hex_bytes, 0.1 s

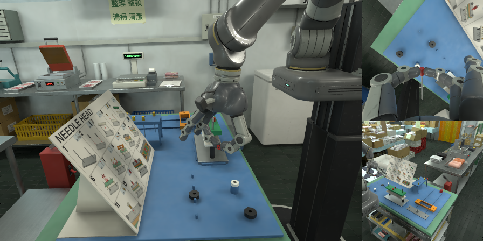R 90 280 537, -7 100 2, -68 -6 73, 6, tips 0 -17 158, 30 106 171, 0 12 160, -30 107 170. Base. Camera 458, -1 35 94, 100 3 0

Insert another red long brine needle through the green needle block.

7D784477C8037E79DFFFF800800800800800800800800800800800800800800800
